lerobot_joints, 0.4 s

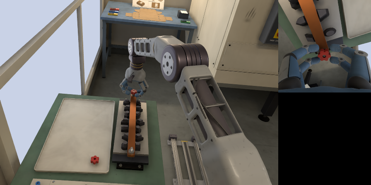R joints 72 59 53 0 68 -54, 524 -711 890, 0 0 -100, 95 -30 0, 25, tips 19 -20 130, 18 21 131, -18 21 130, -18 -20 131. Torso joints 385. Base. Camera 577 201 1518, -7 -83 -56, -99 2 10
{"j1.pos": 71.9, "j2.pos": 59.4, "j3.pos": 52.8, "j4.pos": 0.2, "j5.pos": 67.9, "j6.pos": -54.3, "grip.pos": 20, "thumb_x.pos": 18.9, "thumb_y.pos": -20.3, "thumb_z.pos": 130.5, "index_x.pos": 18.4, "index_y.pos": 20.5, "index_z.pos": 130.6, "middle_x.pos": -18.4, "middle_y.pos": 20.8, "middle_z.pos": 130.2, "ring_x.pos": -18.4, "ring_y.pos": -20.3, "ring_z.pos": 130.8, "t1.pos": 385.5, "forward.pos": 0.0, "left.pos": 0.0, "turn_left.pos": 0.0}

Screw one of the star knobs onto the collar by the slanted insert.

{"j1.pos": 71.9, "j2.pos": 59.5, "j3.pos": 52.7, "j4.pos": 0.0, "j5.pos": 68.1, "j6.pos": -109.9, "grip.pos": 15, "thumb_x.pos": 18.9, "thumb_y.pos": -16.3, "thumb_z.pos": 130.5, "index_x.pos": 18.4, "index_y.pos": 15.5, "index_z.pos": 130.6, "middle_x.pos": -18.4, "middle_y.pos": 15.8, "middle_z.pos": 130.2, "ring_x.pos": -18.4, "ring_y.pos": -15.3, "ring_z.pos": 130.9, "t1.pos": 385.5, "forward.pos": 0.0, "left.pos": -0.1, "turn_left.pos": 0.0}
